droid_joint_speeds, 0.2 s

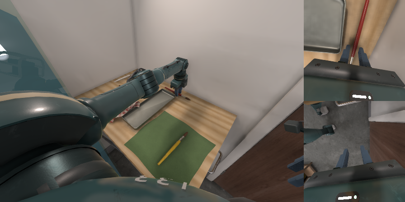R joints 71 46 -67 111 80 -103 -28, 427 -196 936, 0 -1 -100, 100 -2 0, 36. L joints 75 13 -54 17 55 -76 86, 678 291 835, 15 -1 -99, 98 -9 15, 26. Torso joints 374. Base. Head 38 42. Camera 95 51 1309, 59 46 -67, 62 -79 0

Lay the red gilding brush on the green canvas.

[0.00, 0.00, 0.00, 0.00, 0.00, 0.00, 0.00, 0.67, 0.01, -0.01, 0.00, -0.02, 0.00, 0.01, -0.01, 0.76, 0.000, 0.000, 0.000, 0.00, 0.00, 0.00]
